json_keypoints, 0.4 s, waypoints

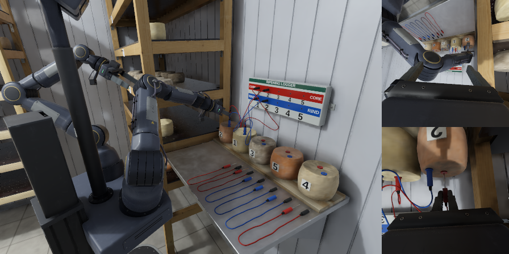R 707 -95 1062, 78 -39 -50, 44 90 -1, 11. L 230 105 1292, 52 -63 -58, 77 64 0, 110. Base. Camera -213 -681 1404, 67 65 -36, 68 -73 -5
{"right": {"points": [613.8, -48.8, 1121.4, 700.1, -109.2, 1062.0, 714.0, -81.1, 1061.8]}, "left": {"points": [167.4, 180.3, 1361.2, 279.9, 146.3, 1291.9, 180.1, 63.0, 1292.5]}, "base": [0.0, 0.0, 0.000]}

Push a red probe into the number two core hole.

{"right": {"points": [612.9, -49.4, 1084.2, 701.5, -105.1, 1024.6, 710.5, -86.9, 1024.4]}, "left": {"points": [166.5, 180.4, 1361.4, 279.0, 146.5, 1292.0, 179.2, 63.2, 1292.6]}, "base": [-0.2, 0.1, 0.000]}
